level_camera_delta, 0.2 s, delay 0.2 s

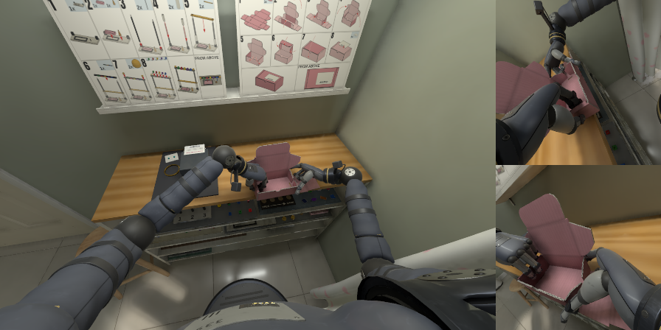R 178 571 414, -81 53 -26, -30 0 95, 96, tips 14 -18 120, 24 107 124, 6 106 125, -10 40 66, -21 39 59. L 32 566 370, 0 100 1, -98 0 -21, 4, tips 15 -39 123, 24 -57 124, 6 -58 122, -11 -43 56, -22 -42 51. Base. Head -9 49. Camera 1422, 0 75 66, 100 0 0

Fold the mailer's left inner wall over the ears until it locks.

R500501502500500500500t501502500i500499501m500500500r500500500l500500500 L501520499498500504496t502489496i499503499m500499501r500500500l501500501 E501500
